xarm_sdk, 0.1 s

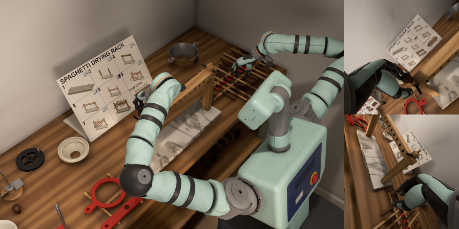R 434 -336 206, 0 0 -100, 87 49 0, 20, tips 12 23 105, 18 56 106, 4 56 106. L 504 164 326, 1 0 -100, -100 1 -1, 34, tips 13 -16 104, 18 -62 105, 3 -62 105. Base. Camera -151 799 1250, 45 -53 -72, -76 -65 1
right.set_servo_cartesian([434.4, -336.2, 205.9, 179.9, -0.2, 119.5])
right.set_gripper_position(216)
right.move_thumb(12.2, 23.0, 104.7)
right.move_index(17.9, 55.9, 105.9)
right.move_middle(3.6, 56.1, 105.8)
left.set_servo_cartesian([503.8, 164.0, 326.3, -179.5, 0.2, -90.3])
left.set_gripper_position(356)
left.move_thumb(12.9, -15.7, 104.4)
left.move_index(18.1, -62.0, 104.6)
left.move_middle(3.0, -62.2, 104.9)
base.move(0.0, 0.0, 0.0)

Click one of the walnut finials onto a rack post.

right.set_servo_cartesian([434.7, -336.2, 205.7, 180.0, -0.1, 119.5])
right.set_gripper_position(217)
right.move_thumb(12.3, 22.9, 104.7)
left.set_servo_cartesian([503.6, 164.3, 315.7, -180.1, 0.2, -90.4])
left.set_gripper_position(365)
left.move_thumb(13.1, -15.5, 104.4)
left.move_index(18.2, -63.3, 105.0)
left.move_middle(3.0, -62.8, 105.3)
